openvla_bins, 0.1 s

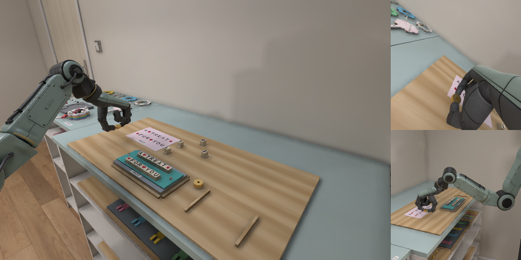R -295 -5 789, 5 90 44, 65 -36 67, 10, tips 22 35 129, 24 75 131, 8 53 78, -13 50 70. Base. Camera 1220, -1 -92 -40

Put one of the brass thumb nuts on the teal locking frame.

138 135 111 128 128 128 0 128 128 128 128 128 128 128 128 128 128 128 128 128 128 128
